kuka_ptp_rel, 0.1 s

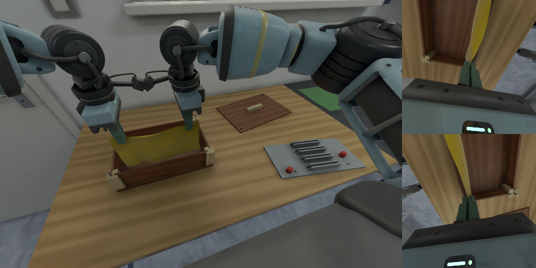R joints 133 24 -96 93 -74 91 158, 506 -90 196, -1 0 -100, 100 0 -1, 2. L joints 152 19 -122 93 -55 73 148, 508 95 198, -1 1 -100, -100 1 1, 2. Torso joints 413. Base. Head -18 45. Camera 188 -25 482, 67 -22 -71, -31 -95 0

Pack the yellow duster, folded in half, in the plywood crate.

R: PTP_REL {A1 -0.66, A2 0.09, A3 -0.34, A4 0.35, A5 -0.65, A6 -0.64, A7 0.18}
R: GRIP(4.7)
L: PTP_REL {A1 -0.58, A2 -0.03, A3 -0.40, A4 0.48, A5 -0.59, A6 -0.90, A7 0.38}
L: GRIP(4.9)
